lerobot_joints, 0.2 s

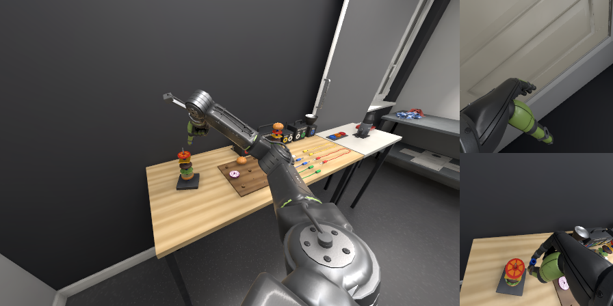R joints 73 56 -41 94 43 -99 80, 575 -414 233, 31 18 -93, 55 -84 2, 5, tips 16 29 125, 17 54 126, 6 44 70, -10 41 62, -21 40 55. L joints 60 30 -9 141 -5 -103 109, 454 289 474, 96 -25 12, -23 -96 -15, 96, tips 15 12 123, 21 -106 124, 4 -106 125, -13 -107 122, -28 -104 102. Torso joints 378. Base. Head -50 31. Camera 80 -70 520, 55 -66 -52, -77 -64 0
{"right_j1.pos": 73.0, "right_j2.pos": 56.0, "right_j3.pos": -41.2, "right_j4.pos": 93.5, "right_j5.pos": 43.3, "right_j6.pos": -99.2, "right_j7.pos": 79.6, "right_grip.pos": 5, "right_thumb_x.pos": 15.6, "right_thumb_y.pos": 29.2, "right_thumb_z.pos": 124.5, "right_index_x.pos": 16.6, "right_index_y.pos": 53.9, "right_index_z.pos": 125.9, "right_middle_x.pos": 6.5, "right_middle_y.pos": 43.6, "right_middle_z.pos": 69.5, "right_ring_x.pos": -9.5, "right_ring_y.pos": 41.0, "right_ring_z.pos": 61.5, "right_little_x.pos": -21.1, "right_little_y.pos": 40.0, "right_little_z.pos": 55.4, "left_j1.pos": 60.0, "left_j2.pos": 30.3, "left_j3.pos": -9.5, "left_j4.pos": 140.6, "left_j5.pos": -4.6, "left_j6.pos": -102.5, "left_j7.pos": 108.7, "left_grip.pos": 100, "left_thumb_x.pos": 15.0, "left_thumb_y.pos": 12.0, "left_thumb_z.pos": 123.1, "left_index_x.pos": 21.1, "left_index_y.pos": -105.7, "left_index_z.pos": 124.2, "left_middle_x.pos": 3.9, "left_middle_y.pos": -106.2, "left_middle_z.pos": 125.3, "left_ring_x.pos": -12.6, "left_ring_y.pos": -106.9, "left_ring_z.pos": 121.5, "left_little_x.pos": -28.2, "left_little_y.pos": -104.4, "left_little_z.pos": 102.2, "t1.pos": 378.0, "forward.pos": 0.0, "left.pos": 0.0, "turn_left.pos": 0.0, "pan.pos": -50.3, "tilt.pos": 31.1}

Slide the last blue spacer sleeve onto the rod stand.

{"right_j1.pos": 75.4, "right_j2.pos": 52.5, "right_j3.pos": -42.1, "right_j4.pos": 91.2, "right_j5.pos": 42.1, "right_j6.pos": -100.1, "right_j7.pos": 78.7, "right_grip.pos": 0, "right_thumb_x.pos": 15.3, "right_thumb_y.pos": 33.4, "right_thumb_z.pos": 123.7, "right_index_x.pos": 17.3, "right_index_y.pos": 50.4, "right_index_z.pos": 124.8, "right_middle_x.pos": 6.5, "right_middle_y.pos": 43.5, "right_middle_z.pos": 69.4, "right_ring_x.pos": -9.6, "right_ring_y.pos": 41.0, "right_ring_z.pos": 61.2, "right_little_x.pos": -20.9, "right_little_y.pos": 40.2, "right_little_z.pos": 55.2, "left_j1.pos": 60.1, "left_j2.pos": 30.4, "left_j3.pos": -9.4, "left_j4.pos": 140.6, "left_j5.pos": -4.5, "left_j6.pos": -102.6, "left_j7.pos": 108.7, "left_grip.pos": 100, "left_thumb_x.pos": 15.0, "left_thumb_y.pos": 11.9, "left_thumb_z.pos": 123.1, "left_index_x.pos": 21.1, "left_index_y.pos": -105.6, "left_index_z.pos": 124.2, "left_middle_x.pos": 4.0, "left_middle_y.pos": -106.2, "left_middle_z.pos": 125.3, "left_ring_x.pos": -12.6, "left_ring_y.pos": -106.9, "left_ring_z.pos": 121.5, "left_little_x.pos": -28.2, "left_little_y.pos": -104.4, "left_little_z.pos": 102.2, "t1.pos": 378.0, "forward.pos": -0.1, "left.pos": -0.1, "turn_left.pos": 0.0, "pan.pos": -50.1, "tilt.pos": 31.2}
